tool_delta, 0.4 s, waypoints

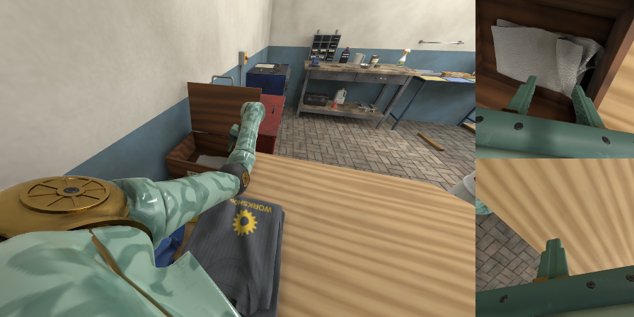R 401 417 -50, 16 96 21, 65 -26 71, 0. L -8 448 583, -31 95 9, 90 32 -28, 55. Base. Head 42 40. Camera 1391, 0 64 77, 100 0 0

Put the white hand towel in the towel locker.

R500500500 L500496483499500500500 B500500500
